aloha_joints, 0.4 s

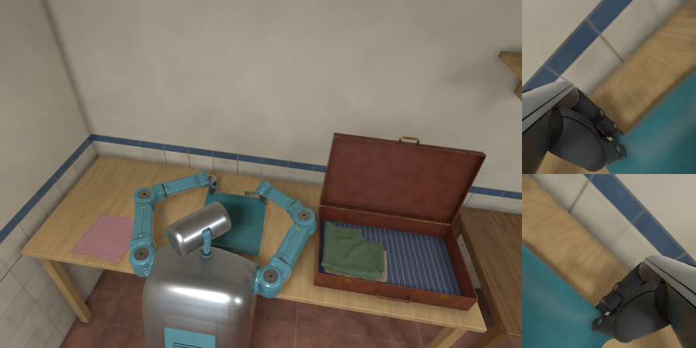R joints 114 26 -103 79 -117 59 -117, 711 -136 68, 6 1 -100, 100 0 6, 0, tips 14 35 125, 21 50 126, 1 51 126. L joints 110 27 -96 78 60 -63 60, 713 141 66, 6 0 -100, -100 0 -6, 2, tips 15 -34 125, 22 -51 126, 1 -50 126. Torso joints 158. Base. Camera -534 -246 1362, 74 8 -67, 15 -99 5
[1.919, 0.475, -1.683, 1.366, 1.048, -1.096, 1.053, 0.02, 0.015, -0.034, 0.125, 0.022, -0.051, 0.126, 0.001, -0.050, 0.126, 1.995, 0.460, -1.802, 1.377, -2.034, 1.033, -2.034, 0.01, 0.014, 0.035, 0.125, 0.021, 0.050, 0.126, 0.001, 0.051, 0.126, 0.158, 0.000, 0.000, 0.000]

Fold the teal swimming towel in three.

[1.997, 0.573, -1.693, 1.610, 0.967, -1.159, 1.203, 0.00, 0.020, -0.070, 0.108, 0.018, -0.026, 0.113, 0.005, -0.038, 0.119, 2.074, 0.552, -1.798, 1.621, -2.137, 1.113, -1.881, 0.00, 0.019, 0.073, 0.107, 0.018, 0.027, 0.113, 0.005, 0.039, 0.119, 0.158, 0.000, 0.000, 0.000]
